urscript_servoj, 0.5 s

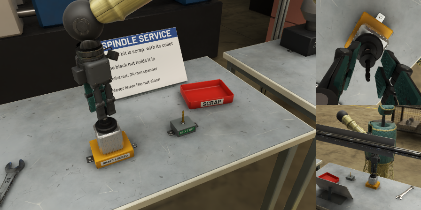R joints 138 27 43 106 -51 -64 -30, 703 -100 180, 0 1 -100, -99 14 1, 36. Torso joints 566. Base. Camera 203 180 568, 58 -57 -58, -73 -68 -5
servoj([2.4053, 0.4709, 0.7535, 1.8490, -0.8821, -1.1164, -0.5268])
rq_move(173)
set_torso([0.566])
set_base([0.000, 0.000, 0.0000])

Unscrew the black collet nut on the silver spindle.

servoj([2.5278, 0.3268, 0.5550, 1.8518, -0.6748, -0.9750, 0.3535])
set_base([0.000, 0.000, -0.0001])
